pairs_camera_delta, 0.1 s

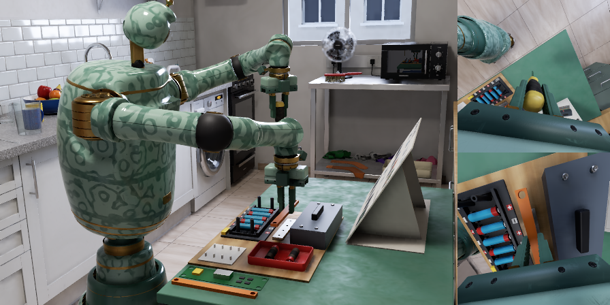R 160 154 1464, 3 97 24, 92 6 -39, 17. L 163 -127 1732, 2 96 29, 92 -13 37, 29. Base. Camera 568, -3 -97 -24

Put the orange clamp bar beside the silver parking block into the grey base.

R: position x=-25 y=-34 z=+8 rotation rx=-1.2 ry=-1.1 rz=+0.5 grip=-17 | L: position x=+0 y=+0 z=+0 grip=-10 | base forward=+0 left=+0 turn_left=+0.0
